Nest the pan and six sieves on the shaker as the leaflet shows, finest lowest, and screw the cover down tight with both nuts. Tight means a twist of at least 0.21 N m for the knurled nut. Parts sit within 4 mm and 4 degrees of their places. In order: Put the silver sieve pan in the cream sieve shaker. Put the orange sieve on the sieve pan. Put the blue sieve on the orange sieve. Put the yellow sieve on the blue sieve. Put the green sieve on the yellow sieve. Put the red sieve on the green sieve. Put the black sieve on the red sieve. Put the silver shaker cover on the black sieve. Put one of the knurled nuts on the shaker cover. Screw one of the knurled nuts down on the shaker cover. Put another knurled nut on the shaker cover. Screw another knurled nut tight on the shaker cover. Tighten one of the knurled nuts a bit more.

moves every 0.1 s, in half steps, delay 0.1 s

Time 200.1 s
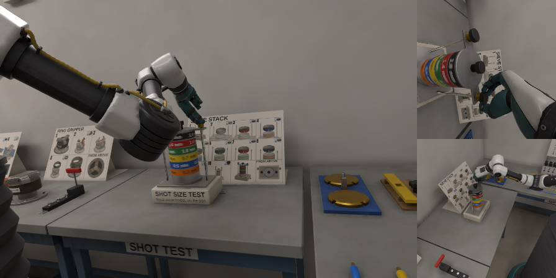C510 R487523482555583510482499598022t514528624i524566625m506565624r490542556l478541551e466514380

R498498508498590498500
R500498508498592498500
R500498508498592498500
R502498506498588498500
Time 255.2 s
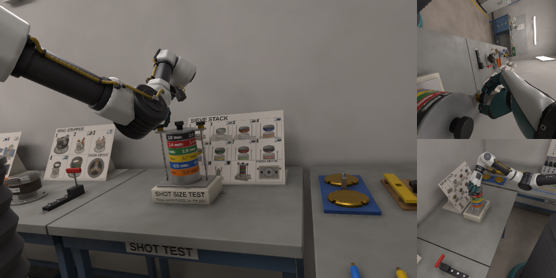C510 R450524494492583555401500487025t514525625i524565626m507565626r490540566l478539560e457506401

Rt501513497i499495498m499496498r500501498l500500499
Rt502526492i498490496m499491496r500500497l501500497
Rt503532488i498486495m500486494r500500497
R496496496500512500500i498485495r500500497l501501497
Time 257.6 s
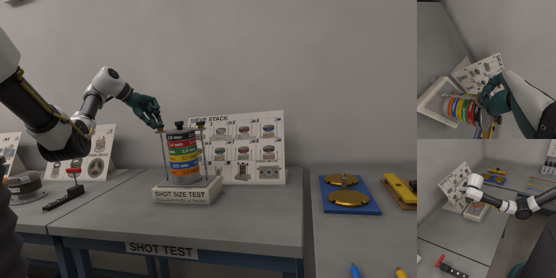C510 R446524496551584482534500594003t523540621i523553623m508565625r490543556l478542551e407519412

Rt493494501i501510502m499499499r500500503
Rt492480503i502517502m499509500r500498508l501498504
Rt492476503i502519502m499511500r500498505l501497507
Rt493478502i501518501m499509500r500499502
Rt498490501i499513500m500504500r500500502
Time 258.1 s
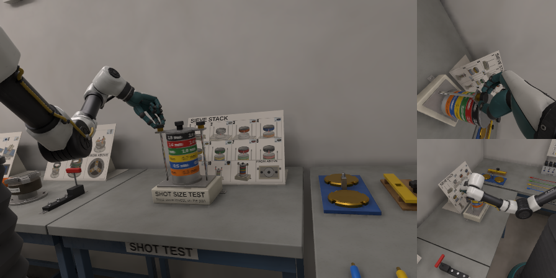C510 R448523495552583481535499594031t516525624i525569625m506573625r490541563l479540555e408519412

Rt500498500i499505500l500500502
Rt501502500i499498500m500499500
Rr500500502
Ri500497500
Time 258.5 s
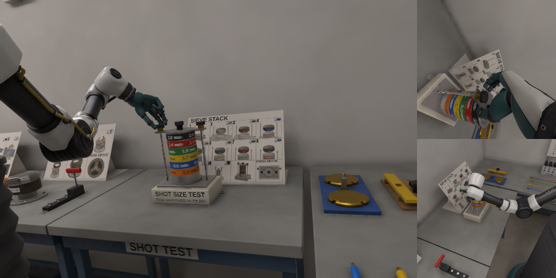C510 R449524495552583481535500594047t515516624i524579625m506577625r490541564l479539559e408519412

Rt500501500r500499501
hold
hold
hold
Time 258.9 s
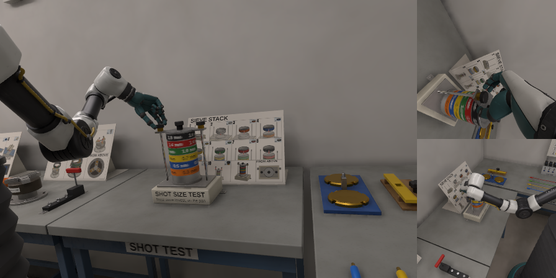C510 R449523495552583481535500594044t515517624i524576625m506576625r490540566l479539560e408519412

Rt500508500i500492500m500492500
Rt500511500i500488500m500488500
Rt500511500i500488500m500488500
Rt500510500i500498500m500498500
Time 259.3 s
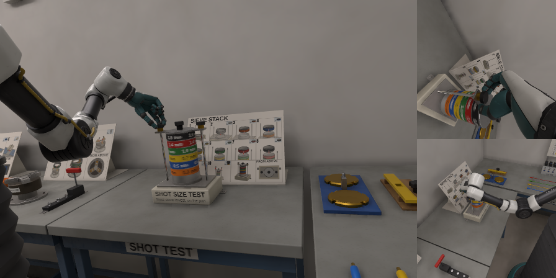C510 R448523495552583481535500594028t515525624i524568626m506568626r490540566l479539560e408519412

Rt500501499i499498499m500498498
Rt501513495i498493497m500493496r500500498l500501498
Rt502523491i498486496m499487495r500500497l501500497
Rt503525491i498485496m499486495r500500497l501500497
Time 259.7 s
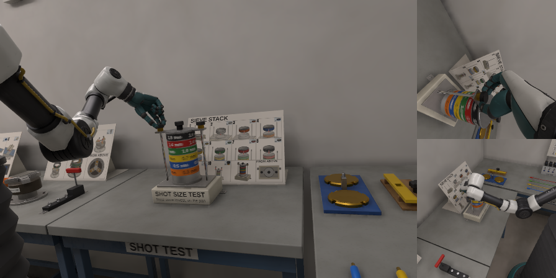C510 R449524495552583481535500594024t515529623i523567625m507568625r490540565l479539558e408519412

R498496498500504500500t503526490i498484495m499484494r500500497l501501497
R498496498500518500500r500500497l501500498
R500496500500534500500r500500497l500500498
R502496500498548500500r500500497l500500498
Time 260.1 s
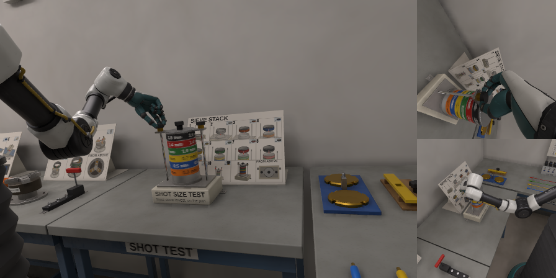C510 R448524495550583477542500591022t514529623i523566625m506567625r491540561l479540555e407518413

R502496500498556498500
R502496498500552498500i498487496r500501498l500501498
R502494494500540498500t508527490i498488497
R502494492500522500500
